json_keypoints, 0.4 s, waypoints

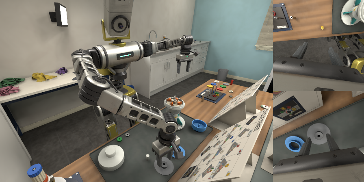R 507 -113 43, 0 0 -100, -17 -99 0, 50. L 251 402 276, 1 0 -100, -32 -95 0, 70. Base. Camera 728 -448 578, -69 58 -44, 66 75 -3
{"right": {"points": [507.0, -113.4, 162.6, 512.9, -78.9, 42.7, 500.9, -147.6, 42.6]}, "left": {"points": [249.3, 402.6, 396.2, 236.1, 360.1, 276.1, 265.0, 444.9, 276.3]}, "base": [0.0, 0.0, 0.000]}

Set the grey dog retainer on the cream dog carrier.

{"right": {"points": [505.9, -114.6, 139.3, 511.9, -80.2, 19.3, 499.9, -148.8, 19.3]}, "left": {"points": [250.3, 401.6, 396.1, 236.5, 359.7, 275.8, 265.5, 444.5, 276.3]}, "base": [-0.2, 0.0, 0.000]}
